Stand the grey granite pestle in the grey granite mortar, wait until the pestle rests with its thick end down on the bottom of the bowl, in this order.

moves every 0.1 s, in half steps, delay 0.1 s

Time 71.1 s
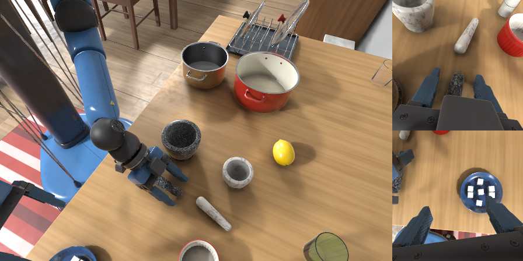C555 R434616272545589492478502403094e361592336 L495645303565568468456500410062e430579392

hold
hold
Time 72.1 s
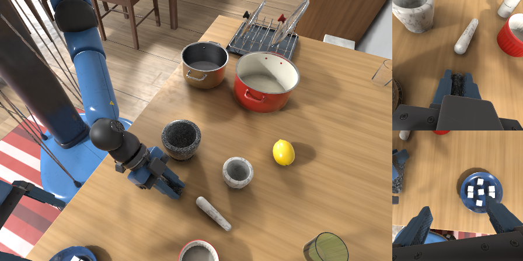C555 R434616272545589492478502403094e361592336 L495645303566568468456500410024e430579392

L493486503
L489470504
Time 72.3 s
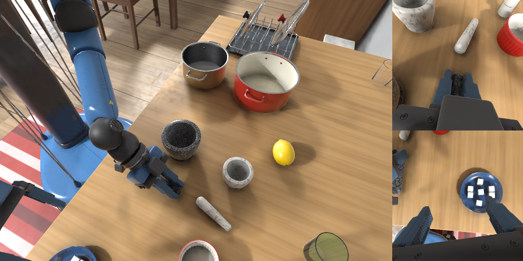C555 R434616272545589492478502403094e361592336 L494643303566568468456500410024e429580393

L482456507
L474438511
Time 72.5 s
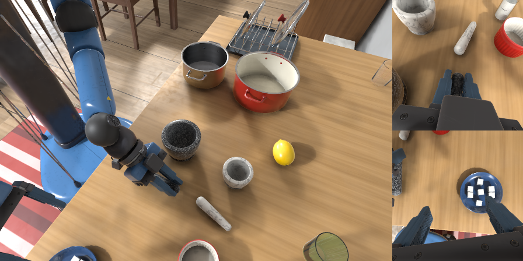C555 R434616272545589492478502403094e361592336 L492638304566568468456500410024e427582396

L469420517500498500500
L466410518500496500500
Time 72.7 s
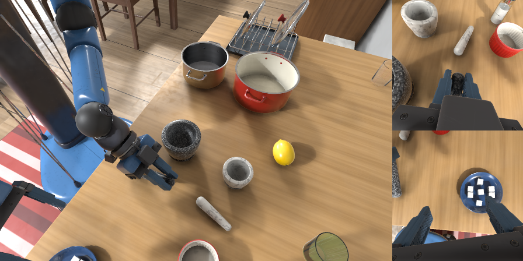C555 R434616272545589492478502403094e361592336 L489629306566568468456500410024e425585400

L468408519500494498500
L478408520499492496500
